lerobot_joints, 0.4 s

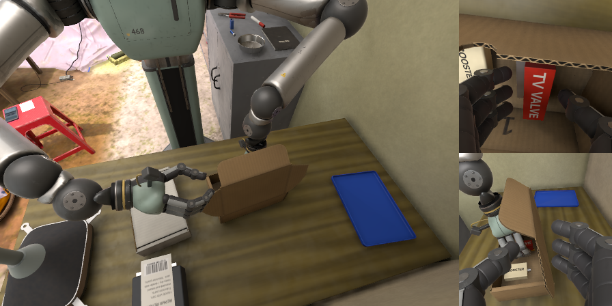R joints 76 38 -85 85 -28 37 151, 604 38 237, -2 95 -31, 100 2 0, 36, tips 0 -27 145, 23 26 147, 0 26 146, -23 26 147. L joints 94 42 -116 109 -60 -19 71, 539 213 42, 27 0 -96, -13 99 -3, 51, tips 0 35 145, 23 -34 146, 0 -34 147, -23 -33 147. Torso joints 738. Base. Camera 814 38 674, -54 16 -82, 25 97 2
{"right_j1.pos": 75.6, "right_j2.pos": 37.7, "right_j3.pos": -85.1, "right_j4.pos": 85.5, "right_j5.pos": -27.7, "right_j6.pos": 36.5, "right_j7.pos": 150.5, "right_grip.pos": 28, "right_thumb_x.pos": 0.0, "right_thumb_y.pos": -27.3, "right_thumb_z.pos": 144.9, "right_index_x.pos": 23.0, "right_index_y.pos": 26.3, "right_index_z.pos": 146.5, "right_middle_x.pos": 0.0, "right_middle_y.pos": 26.3, "right_middle_z.pos": 146.2, "right_ring_x.pos": -23.0, "right_ring_y.pos": 25.8, "right_ring_z.pos": 146.9, "left_j1.pos": 94.0, "left_j2.pos": 42.2, "left_j3.pos": -116.3, "left_j4.pos": 109.1, "left_j5.pos": -60.0, "left_j6.pos": -18.9, "left_j7.pos": 71.4, "left_grip.pos": 41, "left_thumb_x.pos": 0.0, "left_thumb_y.pos": 35.1, "left_thumb_z.pos": 145.2, "left_index_x.pos": 23.0, "left_index_y.pos": -34.2, "left_index_z.pos": 146.4, "left_middle_x.pos": 0.0, "left_middle_y.pos": -33.8, "left_middle_z.pos": 147.0, "left_ring_x.pos": -23.0, "left_ring_y.pos": -33.3, "left_ring_z.pos": 146.6, "t1.pos": 738.4, "forward.pos": 0.0, "left.pos": 0.0, "turn_left.pos": 0.0}

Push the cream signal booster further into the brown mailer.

{"right_j1.pos": 75.8, "right_j2.pos": 37.8, "right_j3.pos": -85.0, "right_j4.pos": 85.6, "right_j5.pos": -27.9, "right_j6.pos": 36.5, "right_j7.pos": 150.8, "right_grip.pos": 29, "right_thumb_x.pos": 0.0, "right_thumb_y.pos": -27.1, "right_thumb_z.pos": 144.7, "right_index_x.pos": 23.0, "right_index_y.pos": 26.2, "right_index_z.pos": 146.6, "right_middle_x.pos": 0.0, "right_middle_y.pos": 26.4, "right_middle_z.pos": 146.1, "right_ring_x.pos": -23.0, "right_ring_y.pos": 25.6, "right_ring_z.pos": 146.9, "left_j1.pos": 97.9, "left_j2.pos": 39.7, "left_j3.pos": -114.8, "left_j4.pos": 113.2, "left_j5.pos": -63.5, "left_j6.pos": -16.6, "left_j7.pos": 77.7, "left_grip.pos": 42, "left_thumb_x.pos": 0.0, "left_thumb_y.pos": 35.4, "left_thumb_z.pos": 145.3, "left_index_x.pos": 23.0, "left_index_y.pos": -34.7, "left_index_z.pos": 146.4, "left_middle_x.pos": 0.0, "left_middle_y.pos": -34.2, "left_middle_z.pos": 147.0, "left_ring_x.pos": -23.0, "left_ring_y.pos": -33.2, "left_ring_z.pos": 146.5, "t1.pos": 735.0, "forward.pos": 0.0, "left.pos": 0.1, "turn_left.pos": 0.0}
